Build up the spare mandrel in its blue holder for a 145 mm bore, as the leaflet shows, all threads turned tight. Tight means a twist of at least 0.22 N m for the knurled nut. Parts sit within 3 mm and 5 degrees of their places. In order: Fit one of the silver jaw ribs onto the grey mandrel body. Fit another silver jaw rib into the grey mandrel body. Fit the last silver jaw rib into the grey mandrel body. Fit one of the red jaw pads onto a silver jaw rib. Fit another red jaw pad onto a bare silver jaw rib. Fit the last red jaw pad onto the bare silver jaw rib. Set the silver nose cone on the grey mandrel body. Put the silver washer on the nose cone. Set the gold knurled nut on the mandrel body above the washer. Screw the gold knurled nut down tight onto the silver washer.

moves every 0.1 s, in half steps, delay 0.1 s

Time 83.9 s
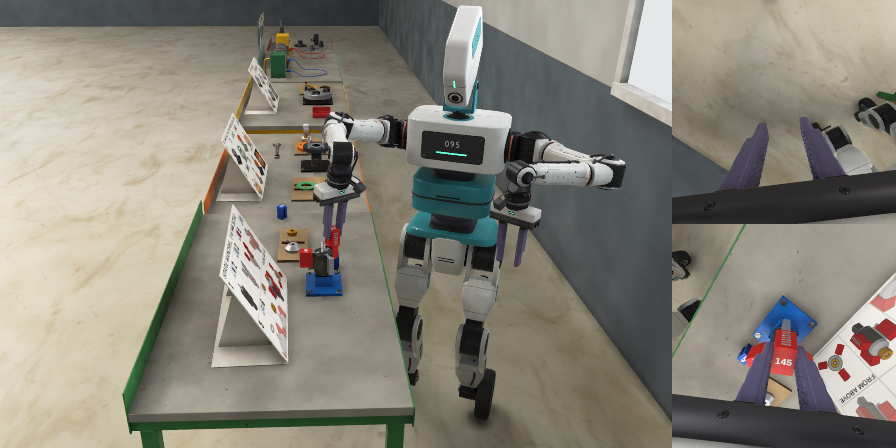C525 R497703652491598515415500447027e500638717 L623714638500600500424500565043e693655665

R502540499
R500518500500500500500
hold
hold
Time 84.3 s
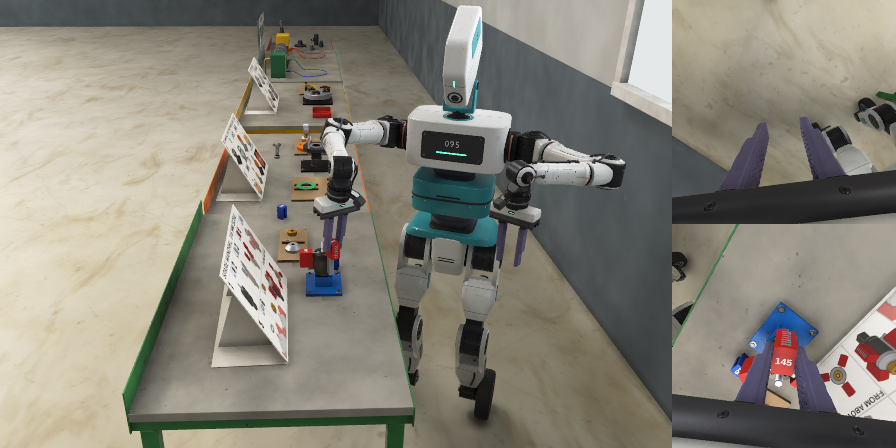C525 R497710651491599514416500446027e499643716 L623714638500600500424500565043e693655665

R501500502
R501502502
R500504500500498500500
R500506500
R500508500
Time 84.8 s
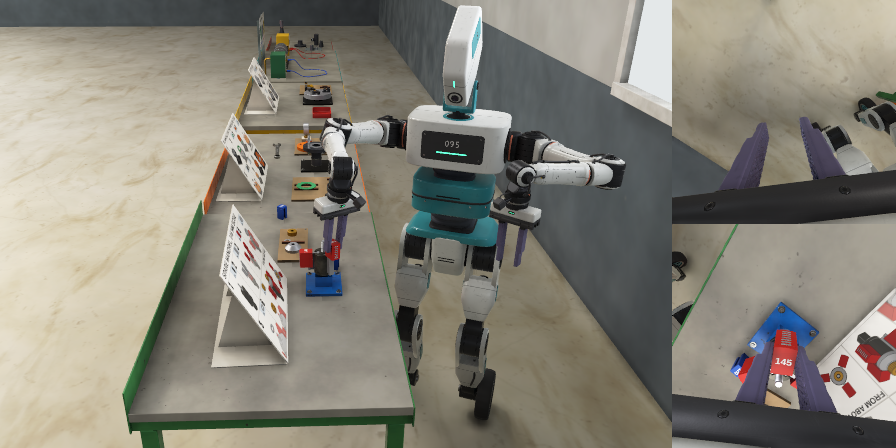C525 R497711651491599514416500446027e499643716 L623714638500600500424500565043e693655665

R501510502
R501510502
R500510500
R500510500
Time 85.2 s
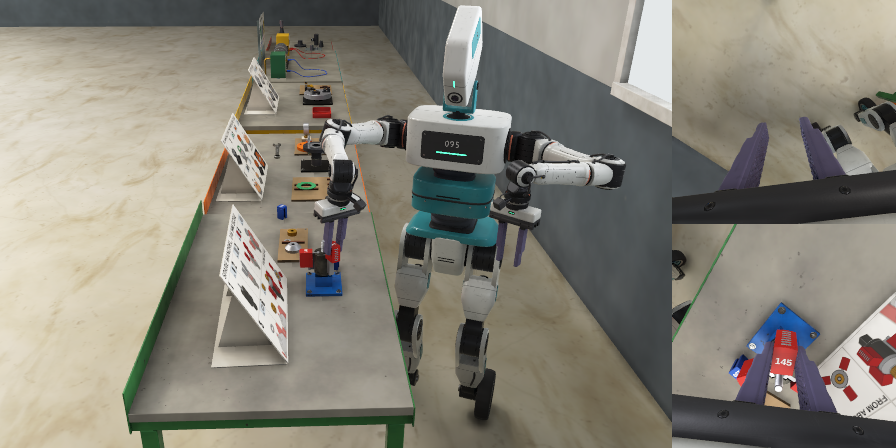C525 R497713651490599514416500445027e499644716 L623714638500600500424500565043e693655665

R500510500
R500510500
R500510500
R500510500
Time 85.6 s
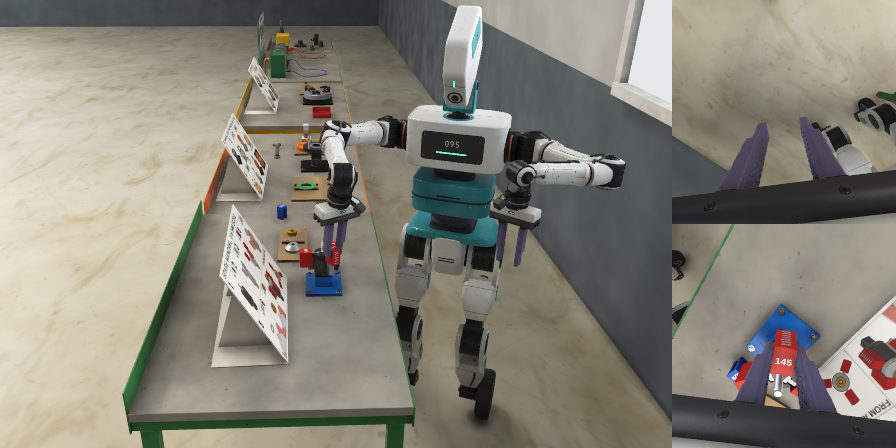C525 R497715651491599514416500445027e499645716 L623714638500600500424500565043e693655665

R500510500
R500510500
R500510500
R500510500
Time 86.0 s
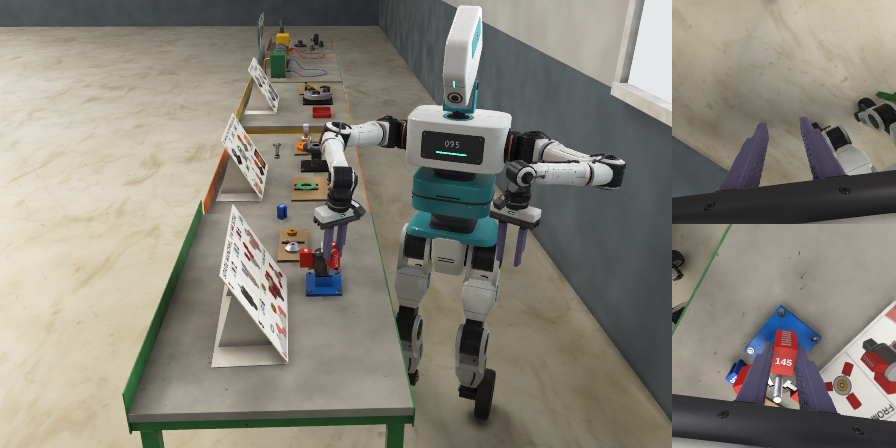C525 R497718651491599514416500446027e498646716 L623714638500600500424500565043e693655665

R500510500
R500510500
R500510500
R500510500
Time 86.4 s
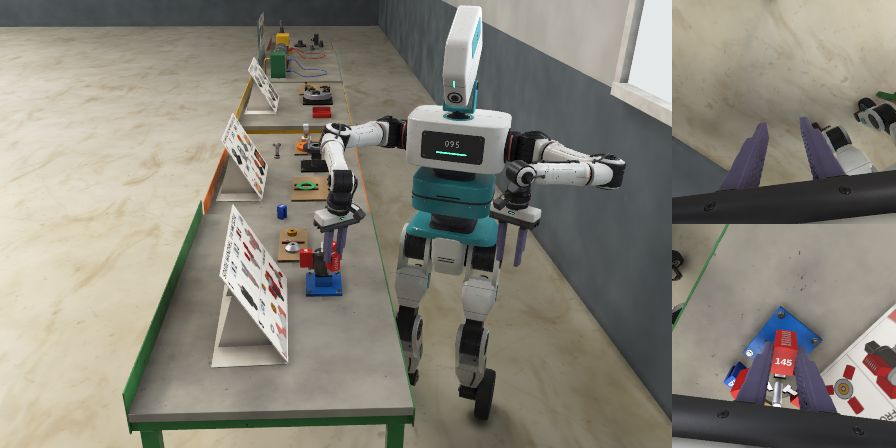C525 R497720651491599514416500446027e498648716 L623714638500600500424500565043e693655665

R500510500
R502510499
R502508499
R500508500
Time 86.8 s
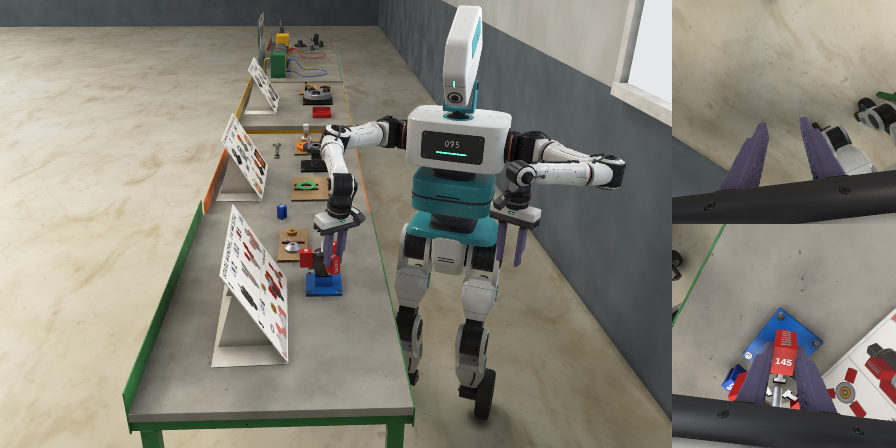C525 R497723651491598515416500446027e498649716 L623714638500600500424500565043e693655665

R500506500
hold
hold
R500500500
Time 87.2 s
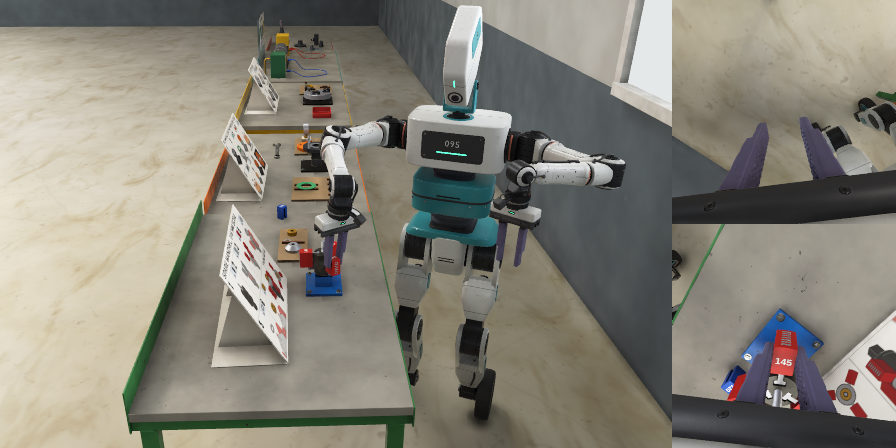C525 R497723651490598515416500445027e498649716 L623714638500600500424500565043e693655665

hold
hold
hold
R500500500500500500515
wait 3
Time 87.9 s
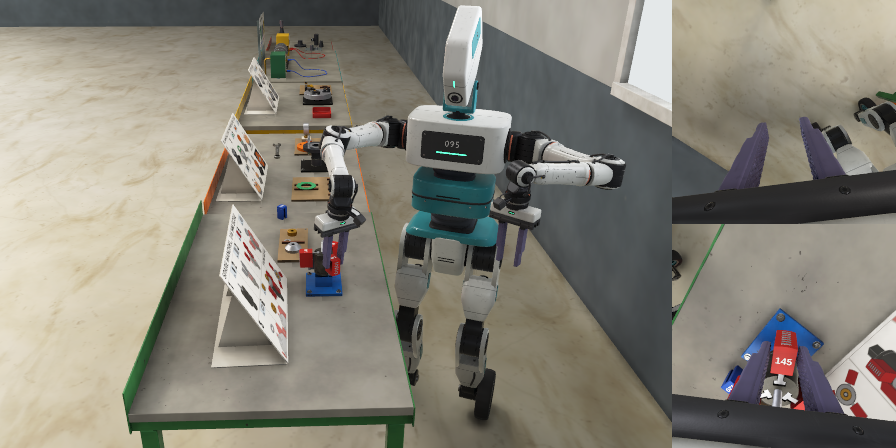C525 R497723651490598515416500445042e498649716 L623714638500600500424500565043e693655665

hold
R500492500
R498478501
R499452503
R496432509500500500540
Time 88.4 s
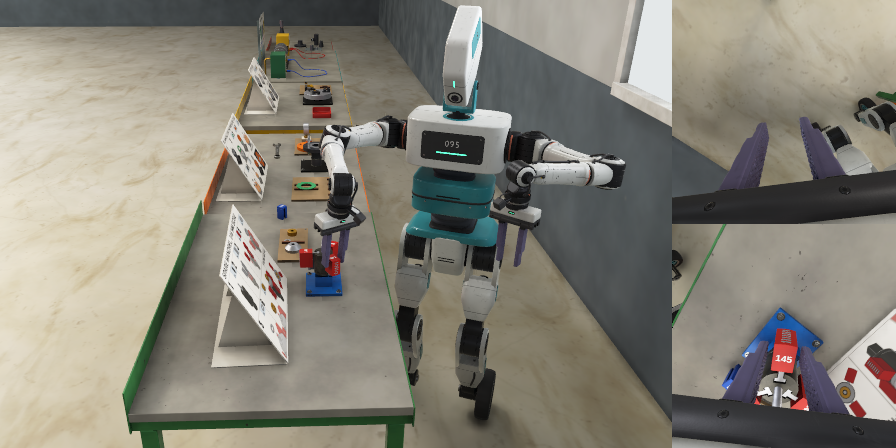C525 R497721651491598515416500445042e498648716 L623714638500600500424500565043e693655665

R480438538499502498540
R463458570496502497540
R453484589495504496540
R449504595495506496535
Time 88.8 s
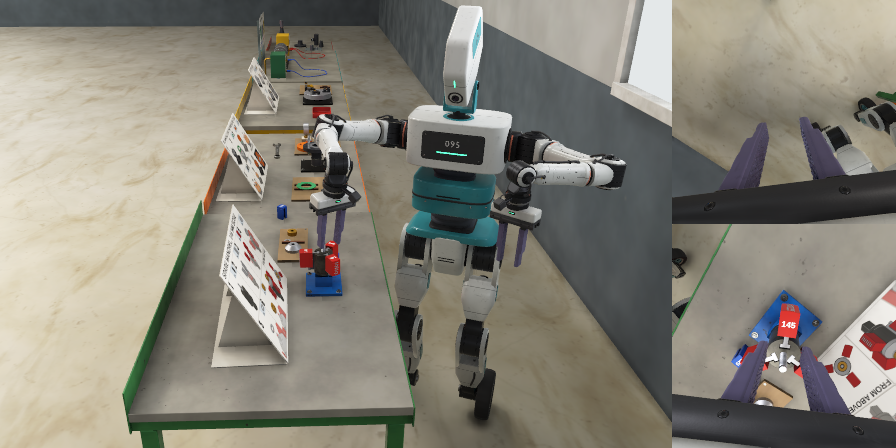C525 R493709659491599513416499446055e490641725 L623714638499600500424499565043e693655665

R448516598494508497500
R448522598494508497500
R450526597494508494500
R452528596494508494500
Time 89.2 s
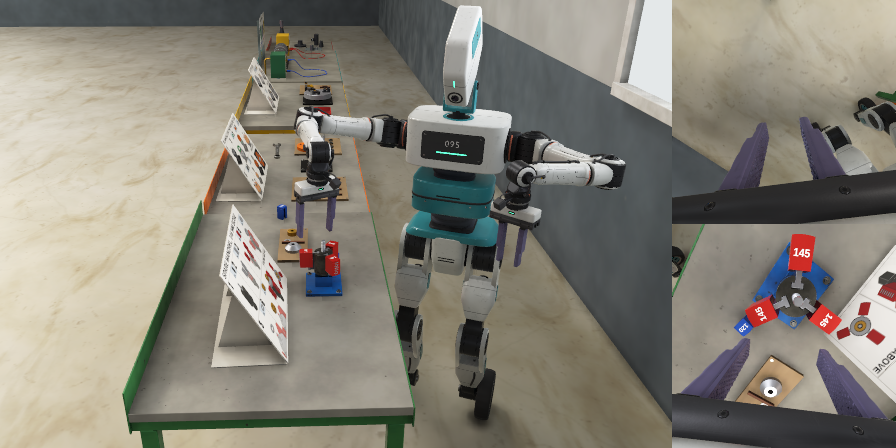C525 R482711680494600507413498451090e475643750 L623714638499600500424499565043e693655665

R453532594495506496500
R452536592495506496500
R452540592495506496500
R456544587496506497500
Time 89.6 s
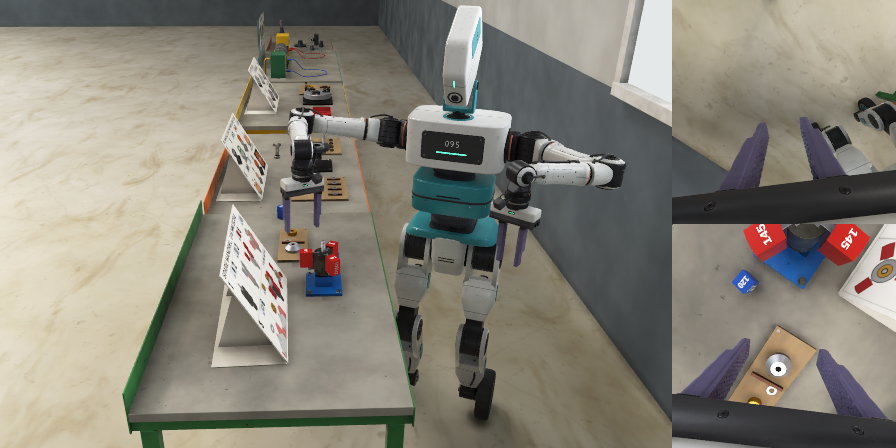C525 R471718701498600502411499455090e469651775 L623714638499600500424499565043e693655665

R466554564499504498500
R480560538499502498500
R491550516
R498532505
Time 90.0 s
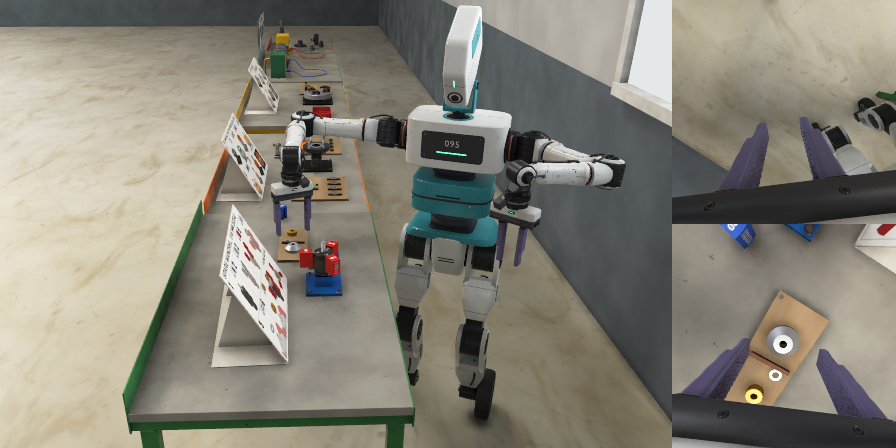C525 R464730716500600500409500458090e470658790 L623714638499600500424500565043e693655665

R500516500
hold
hold
hold
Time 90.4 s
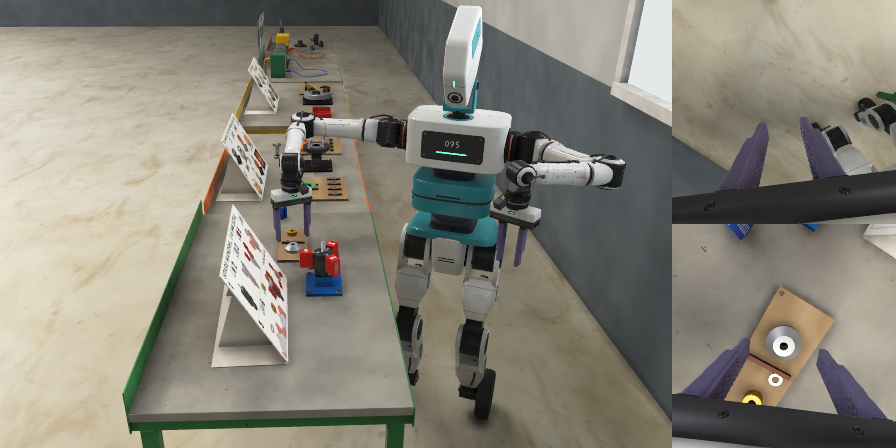C525 R463734716500600500409500458090e470658791 L623714638500600500424500565043e693655665

R500508500500500500484
R500518500
R500532500
R500540500
R500534500
